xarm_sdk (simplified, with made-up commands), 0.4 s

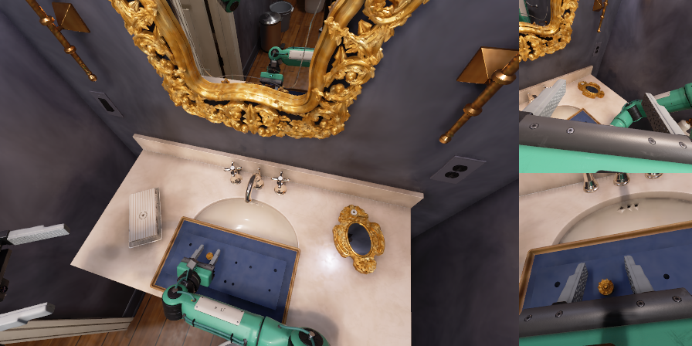R 599 -38 77, 76 -32 -57, -39 -92 -1, 54. L 480 66 594, 17 -96 -22, -97 -20 14, 110. Camera 381 -262 947, 50 1 -86, -12 -99 -8
right.set_servo_cartesian([598.8, -38.3, 76.8, -179.1, -55.0, -23.8])
right.set_gripper_position(414)
left.set_servo_cartesian([479.9, 66.4, 594.1, 148.2, -75.1, -47.6])
left.set_gripper_position(850)

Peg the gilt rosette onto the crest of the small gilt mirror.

right.set_servo_cartesian([596.3, -20.6, 63.2, -179.2, -54.9, -24.2])
left.set_servo_cartesian([479.9, 66.1, 594.1, 148.5, -75.1, -47.9])
